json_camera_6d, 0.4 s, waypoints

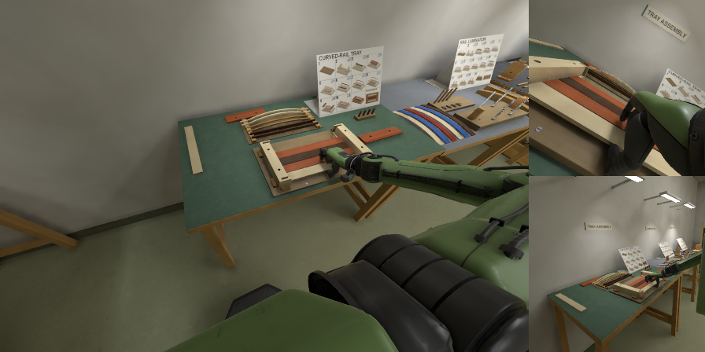R 247 -42 739, -19 36 91, -31 -90 29, 29, tips 16 16 107, 16 77 107, 6 43 74, -10 40 66. Base. Head -23 52. Camera 577, 0 -62 -78
{"arm": {"position": [0.247, -0.042, 0.739], "rotation": [-0.930, 0.231, -0.286, -0.314, -0.903, 0.292], "gripper": 0.029, "thumb": [0.016, 0.016, 0.107], "index": [0.016, 0.077, 0.107], "middle": [0.006, 0.043, 0.074], "ring": [-0.010, 0.040, 0.066]}, "base": [0.000, 0.000, 0.000], "head": [-0.399, 0.899]}

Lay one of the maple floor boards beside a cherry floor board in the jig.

{"arm": {"position": [0.246, -0.043, 0.740], "rotation": [-0.931, 0.227, -0.287, -0.309, -0.906, 0.288], "gripper": 0.029, "thumb": [0.017, 0.017, 0.107], "index": [0.016, 0.077, 0.108], "middle": [0.006, 0.044, 0.073], "ring": [-0.010, 0.040, 0.066]}, "base": [0.000, 0.000, 0.000], "head": [-0.395, 0.902]}
